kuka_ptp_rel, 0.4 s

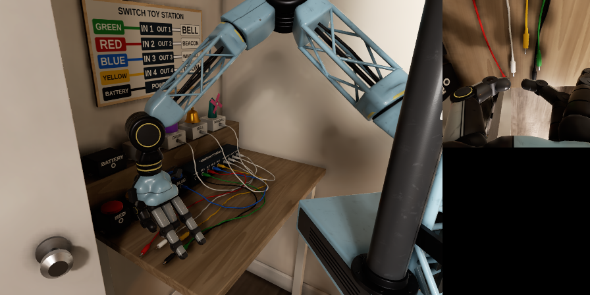R joints -28 47 51 111 -47 50 -116, 296 556 54, -4 -4 -100, -75 -66 5, 19, tips 0 -22 158, 30 125 157, 0 20 160, -30 122 159. Torso joints 438. Base. Camera -346 504 528, 92 -17 -35, -18 -98 0

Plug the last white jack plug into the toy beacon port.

PTP_REL {A1 0.79, A2 1.16, A3 -0.91, A4 0.86, A5 -2.33, A6 -1.64, A7 -2.22}
GRIP(18.4)
